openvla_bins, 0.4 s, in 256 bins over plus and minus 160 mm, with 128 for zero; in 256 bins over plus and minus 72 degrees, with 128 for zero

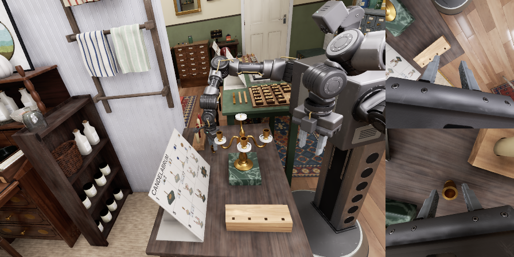R 120 103 1228, 16 84 51, -38 -43 82, 49. L 354 54 623, 15 83 54, 55 38 -74, 41. Base. Camera 780, -15 -85 -51

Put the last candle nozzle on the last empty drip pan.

130 136 133 128 128 129 39 128 128 128 128 128 128 95 128 128 128
